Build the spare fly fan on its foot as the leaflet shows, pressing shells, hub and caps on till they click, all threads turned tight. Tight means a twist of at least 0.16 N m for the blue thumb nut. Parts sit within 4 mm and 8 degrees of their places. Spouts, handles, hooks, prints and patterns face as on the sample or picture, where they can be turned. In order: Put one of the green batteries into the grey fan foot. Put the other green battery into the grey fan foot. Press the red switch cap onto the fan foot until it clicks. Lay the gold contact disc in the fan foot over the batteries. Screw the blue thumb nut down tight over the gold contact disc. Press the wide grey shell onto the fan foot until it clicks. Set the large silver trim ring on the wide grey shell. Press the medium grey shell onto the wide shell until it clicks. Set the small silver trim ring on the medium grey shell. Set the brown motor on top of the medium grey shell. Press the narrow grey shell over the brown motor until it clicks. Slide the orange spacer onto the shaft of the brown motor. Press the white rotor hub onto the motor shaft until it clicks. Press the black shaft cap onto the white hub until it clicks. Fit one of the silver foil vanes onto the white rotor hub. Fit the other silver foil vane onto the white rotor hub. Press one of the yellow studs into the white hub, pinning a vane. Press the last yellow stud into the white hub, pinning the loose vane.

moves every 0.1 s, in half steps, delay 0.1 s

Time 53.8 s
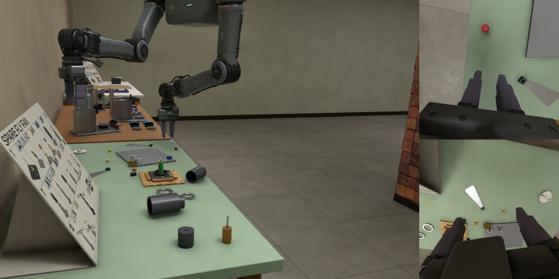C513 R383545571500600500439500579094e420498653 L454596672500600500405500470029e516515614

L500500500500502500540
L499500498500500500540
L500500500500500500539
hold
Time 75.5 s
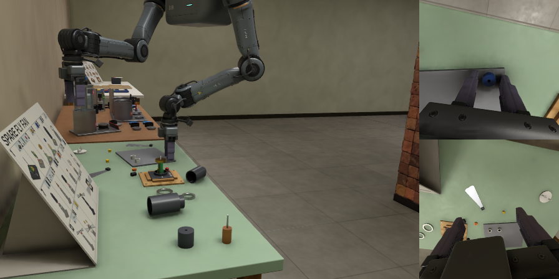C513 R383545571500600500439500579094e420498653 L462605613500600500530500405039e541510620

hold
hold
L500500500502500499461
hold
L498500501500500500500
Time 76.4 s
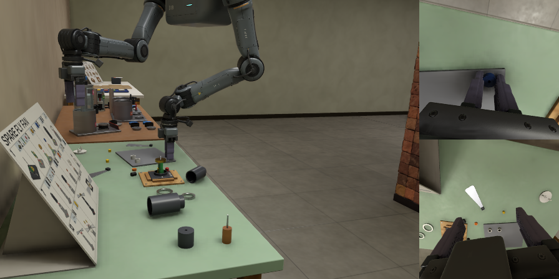C513 R383545571500600500439500579094e420498653 L462605614500600500530500405022e541510620

hold
L500496500
L500492500
L501482497500498500500
L501472491500494500500
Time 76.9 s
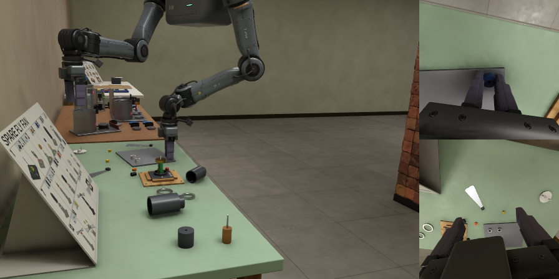C513 R383545571500600500439500579094e420498653 L462603613500600500531500405022e542510620

L501466478500484500500
L498464463500470500500
L497466448500458500500
L496470434499448498500
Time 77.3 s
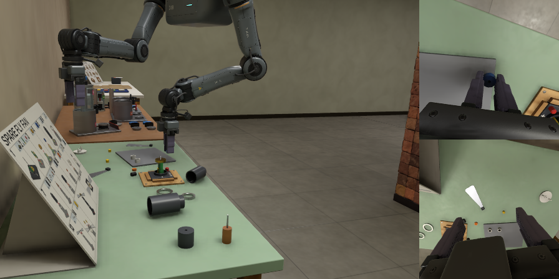C513 R383545571500600500439500579094e420498653 L461595606499600500550501414022e543510620

L498472427499442498500
L496472423500440500500
L499474424500440500500
L499474424499440498500
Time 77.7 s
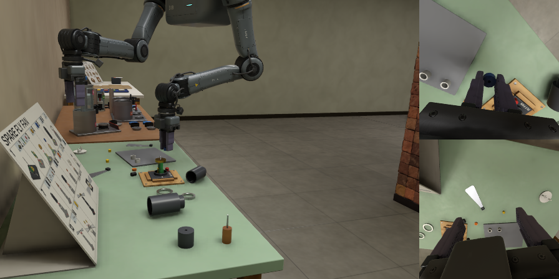C513 R383545571500600500439500579094e420498653 L461589589500600501583501444022e538511622

L497474425499440498500
L496474423500440500500
L497478425500440500500
L499484424499440498500
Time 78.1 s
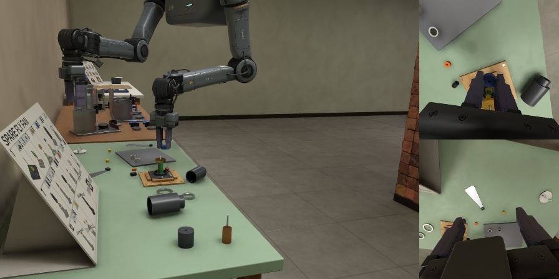C513 R383545571500600500439500579094e420498653 L460583572500600501599500488022e530513618

L498492427497444499500
L498496433498452501500
L500500451500464500500
L500500468500476500500
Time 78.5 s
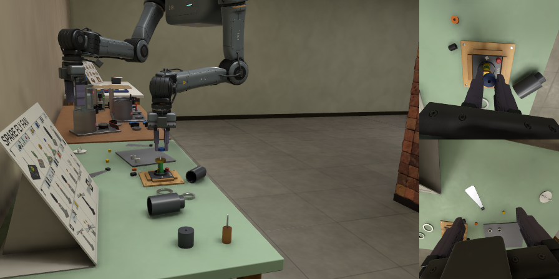C513 R383545571500600500439500579094e420498653 L460582558500600500597500524022e522515613

L500500481500486500500
hold
hold
hold
